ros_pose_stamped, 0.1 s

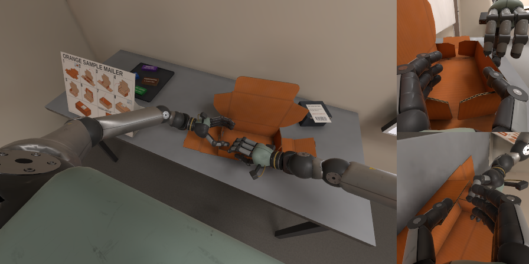R 478 27 100, 17 83 -53, 11 52 85, 31, tips 0 -27 145, 23 23 146, 0 23 146, -23 23 146. L 546 83 95, 13 -99 -7, -98 -12 -13, 69, tips 0 44 145, 23 -43 147, 0 -42 147, -23 -47 146. Base. Head 24 54. Camera 118 30 691, 53 24 -81, 41 -91 0
right_pose: {position: {x: 0.4777, y: 0.0275, z: 0.0998}, orientation: {x: 0.088, y: 0.871, z: 0.481, w: 0.048}}
right_gripper: {position: 0.0315}
right_thumb: {thumb_x: 0.0000, thumb_y: -0.0266, thumb_z: 0.1454}
right_index: {index_x: 0.0230, index_y: 0.0230, index_z: 0.1463}
right_middle: {middle_x: 0.0000, middle_y: 0.0226, middle_z: 0.1463}
right_ring: {ring_x: -0.0230, ring_y: 0.0230, ring_z: 0.1462}
left_pose: {position: {x: 0.5462, y: 0.0829, z: 0.0947}, orientation: {x: 0.518, y: -0.518, z: 0.539, w: 0.416}}
left_gripper: {position: 0.0690}
left_thumb: {thumb_x: 0.0000, thumb_y: 0.0443, thumb_z: 0.1449}
left_index: {index_x: 0.0230, index_y: -0.0426, index_z: 0.1467}
left_middle: {middle_x: 0.0000, middle_y: -0.0424, middle_z: 0.1468}
left_ring: {ring_x: -0.0230, ring_y: -0.0468, ring_z: 0.1463}
base: {forward: 0.0000, left: 0.0000, turn_left: 0.000}
head: {pan: 0.420, tilt: 0.949}

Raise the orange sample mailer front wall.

right_pose: {position: {x: 0.4776, y: 0.0250, z: 0.1001}, orientation: {x: 0.088, y: 0.871, z: 0.482, w: 0.049}}
right_gripper: {position: 0.0279}
right_thumb: {thumb_x: 0.0000, thumb_y: -0.0243, thumb_z: 0.1447}
right_index: {index_x: 0.0230, index_y: 0.0220, index_z: 0.1463}
right_middle: {middle_x: 0.0000, middle_y: 0.0216, middle_z: 0.1463}
right_ring: {ring_x: -0.0230, ring_y: 0.0220, ring_z: 0.1462}
left_pose: {position: {x: 0.5431, y: 0.0845, z: 0.0800}, orientation: {x: 0.490, y: -0.540, z: 0.557, w: 0.398}}
left_gripper: {position: 0.0665}
left_thumb: {thumb_x: 0.0000, thumb_y: 0.0423, thumb_z: 0.1449}
left_index: {index_x: 0.0230, index_y: -0.0406, index_z: 0.1467}
left_middle: {middle_x: 0.0000, middle_y: -0.0404, middle_z: 0.1468}
left_ring: {ring_x: -0.0230, ring_y: -0.0459, ring_z: 0.1463}
base: {forward: 0.0000, left: 0.0001, turn_left: 0.000}
head: {pan: 0.418, tilt: 0.950}
